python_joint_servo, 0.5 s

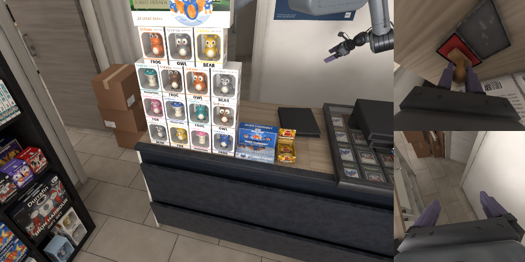R joints -32 1 48 107 -67 -18 162, 284 -401 266, 70 25 -66, 57 -76 31, 94. L joints 43 49 -121 50 -28 -8 -150, 279 610 62, -7 33 -94, -98 -21 0, 31. Torso joints 771. Base. Camera -956 894 862, 77 -22 -60, -31 -95 -5
right.servo_j([-0.552, 0.019, 0.832, 1.873, -1.168, -0.321, 2.829])
right.gripper.move(0.094)
left.servo_j([0.754, 0.847, -2.109, 0.867, -0.489, -0.133, -2.625])
left.gripper.move(0.031)
torso.move(0.771)
base.move(0.000, 0.000, 0.000)

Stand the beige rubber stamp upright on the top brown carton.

left.servo_j([0.951, 1.021, -2.160, 1.152, -0.539, -0.254, -2.778])
left.gripper.move(0.028)
